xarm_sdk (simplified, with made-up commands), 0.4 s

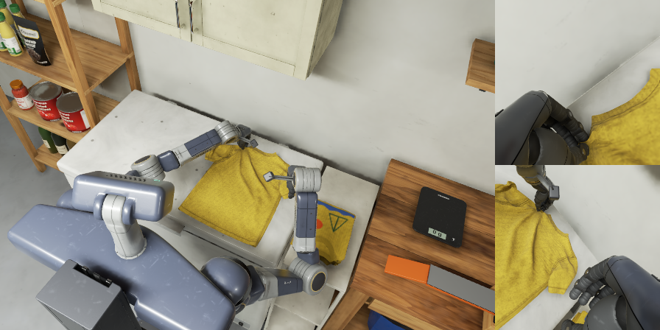R 516 -227 183, -1 0 -100, 93 37 -1, 26, tips 15 26 124, 21 67 125, 4 68 125, -12 68 121, -28 70 109. L 752 54 18, 10 0 -99, -99 1 -10, 0, tips 15 -41 123, 21 -56 126, 3 -53 124, -13 -54 122, -29 -57 110. Base. Camera -235 -373 1211, 59 24 -77, 44 -90 5
right.set_servo_cartesian([515.9, -227.0, 182.8, -179.7, -0.2, 111.6])
right.set_gripper_position(232)
right.move_thumb(14.8, 26.2, 124.4)
right.move_index(20.8, 67.1, 125.2)
right.move_middle(4.1, 67.8, 125.2)
right.move_ring(-12.4, 68.2, 121.2)
right.move_little(-27.7, 69.5, 109.0)
left.set_servo_cartesian([752.4, 53.8, 18.3, -174.0, 0.1, -90.4])
left.set_gripper_position(0)
left.move_thumb(15.3, -40.7, 123.3)
left.move_index(20.5, -55.5, 125.9)
left.move_middle(3.3, -52.8, 123.9)
left.move_ring(-12.9, -54.4, 121.5)
left.move_little(-28.7, -57.0, 110.1)
base.move(0.0, 0.0, 0.0)

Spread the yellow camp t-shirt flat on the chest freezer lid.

right.set_servo_cartesian([516.0, -227.1, 182.8, -179.7, -0.2, 111.6])
right.move_thumb(14.8, 26.3, 124.4)
right.move_index(21.0, 67.9, 125.0)
right.move_little(-27.8, 69.0, 108.9)
left.set_servo_cartesian([752.5, 53.8, 18.3, -174.0, 0.1, -90.4])
left.set_gripper_position(246)
left.move_thumb(15.2, -25.1, 124.7)
left.move_index(21.0, -68.2, 125.1)
left.move_middle(4.4, -67.9, 124.9)
left.move_ring(-12.3, -67.9, 122.0)
left.move_little(-27.4, -70.1, 108.8)
base.move(-0.1, 0.0, 0.0)
